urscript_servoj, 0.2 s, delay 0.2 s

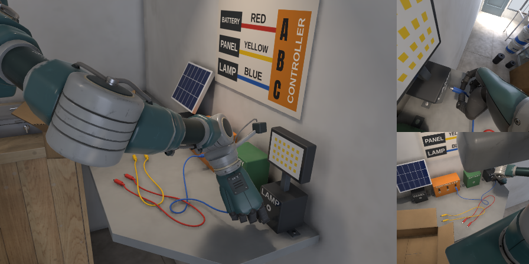R joints 55 71 -80 99 -137 72 -31, 518 -420 953, 41 18 -89, -15 -95 -26, 1, tips 18 34 107, 22 55 109, 6 45 63, -10 43 55, -22 42 51. Torso joints 842. Base. Camera 87 -869 1410, 48 79 -38, 86 -51 3
servoj([0.9625, 1.2315, -1.3974, 1.7203, -2.3858, 1.2611, -0.5377])
rq_move(253)
set_thumb([0.018, 0.034, 0.107])
set_index([0.022, 0.055, 0.109])
set_middle([0.006, 0.045, 0.063])
set_ring([-0.010, 0.043, 0.055])
set_little([-0.022, 0.042, 0.051])
set_torso([0.842])
set_base([0.000, 0.000, 0.0000])

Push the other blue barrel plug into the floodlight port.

servoj([0.9612, 1.2306, -1.3984, 1.7231, -2.3942, 1.2622, -0.5306])
rq_move(255)
set_thumb([0.020, 0.045, 0.101])
set_index([0.021, 0.045, 0.102])
set_little([-0.022, 0.041, 0.051])
set_base([0.000, 0.000, -0.0001])
